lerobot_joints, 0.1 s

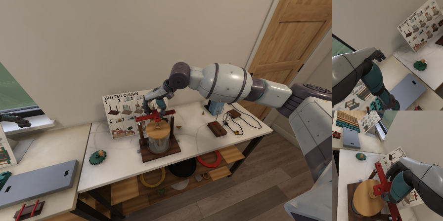R joints 87 56 -74 119 75 -61 15, 615 -117 260, 0 0 -100, 67 75 0, 52, tips 21 22 153, 33 94 155, 10 95 154. L joints 73 90 -57 121 82 -58 18, 559 446 314, 0 0 -100, -97 26 0, 119, tips 21 28 143, 30 -144 145, 6 -144 146. Torso joints 548. Base. Head -18 40. Camera 138 -26 677, 73 -24 -64, -31 -95 0
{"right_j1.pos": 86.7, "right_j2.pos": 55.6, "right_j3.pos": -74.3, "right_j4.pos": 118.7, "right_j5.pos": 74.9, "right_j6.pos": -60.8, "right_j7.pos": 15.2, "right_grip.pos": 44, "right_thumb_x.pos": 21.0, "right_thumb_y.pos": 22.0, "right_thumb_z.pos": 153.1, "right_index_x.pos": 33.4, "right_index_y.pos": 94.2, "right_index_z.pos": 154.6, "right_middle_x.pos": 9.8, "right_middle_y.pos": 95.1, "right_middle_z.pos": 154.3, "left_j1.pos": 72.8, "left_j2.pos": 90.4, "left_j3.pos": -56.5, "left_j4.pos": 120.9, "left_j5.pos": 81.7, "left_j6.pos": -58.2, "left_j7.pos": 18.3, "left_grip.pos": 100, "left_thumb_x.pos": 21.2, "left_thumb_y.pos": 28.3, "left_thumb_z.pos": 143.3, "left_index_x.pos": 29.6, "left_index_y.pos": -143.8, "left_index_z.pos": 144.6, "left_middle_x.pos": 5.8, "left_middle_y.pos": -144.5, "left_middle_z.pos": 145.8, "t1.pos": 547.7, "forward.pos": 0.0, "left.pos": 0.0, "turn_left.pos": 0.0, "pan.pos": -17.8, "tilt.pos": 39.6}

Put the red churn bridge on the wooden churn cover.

{"right_j1.pos": 86.0, "right_j2.pos": 55.6, "right_j3.pos": -74.5, "right_j4.pos": 118.7, "right_j5.pos": 74.2, "right_j6.pos": -60.3, "right_j7.pos": 15.2, "right_grip.pos": 31, "right_thumb_x.pos": 22.8, "right_thumb_y.pos": 45.9, "right_thumb_z.pos": 148.1, "right_index_x.pos": 33.8, "right_index_y.pos": 83.0, "right_index_z.pos": 153.1, "right_middle_x.pos": 8.7, "right_middle_y.pos": 81.5, "right_middle_z.pos": 151.0, "left_j1.pos": 72.8, "left_j2.pos": 90.5, "left_j3.pos": -56.6, "left_j4.pos": 120.9, "left_j5.pos": 81.7, "left_j6.pos": -58.2, "left_j7.pos": 18.3, "left_grip.pos": 100, "left_thumb_x.pos": 21.3, "left_thumb_y.pos": 28.0, "left_thumb_z.pos": 143.5, "left_index_x.pos": 29.5, "left_index_y.pos": -144.3, "left_index_z.pos": 144.1, "left_middle_x.pos": 5.9, "left_middle_y.pos": -144.0, "left_middle_z.pos": 146.3, "t1.pos": 547.8, "forward.pos": 0.0, "left.pos": -0.2, "turn_left.pos": 0.0, "pan.pos": -17.7, "tilt.pos": 39.6}
